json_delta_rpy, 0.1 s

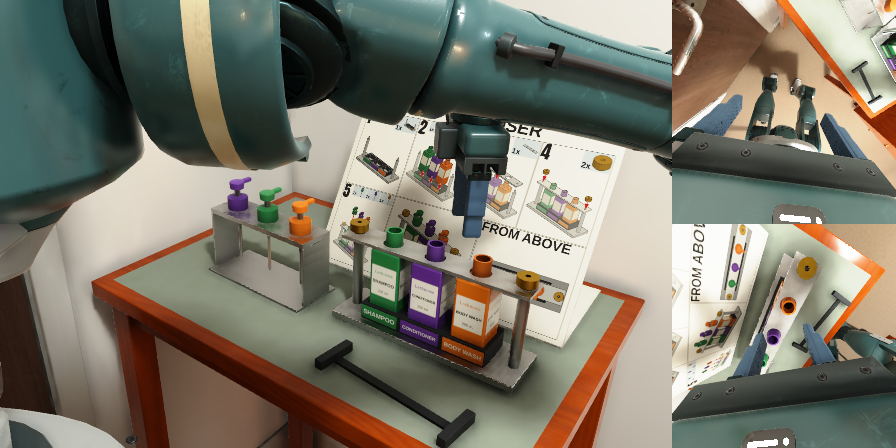R 396 -383 958, 0 0 -100, -99 -14 0, 52. L 279 73 1137, 0 0 -100, 0 -100 0, 110. Base. Camera -291 -303 1257, 90 10 -42, 12 -99 1

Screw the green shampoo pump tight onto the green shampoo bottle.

{"right": {"position": {"x": 11.4, "y": 21.9, "z": 0.7}, "rotation": {"roll": -0.4, "pitch": -0.2, "yaw": 6.7}}}
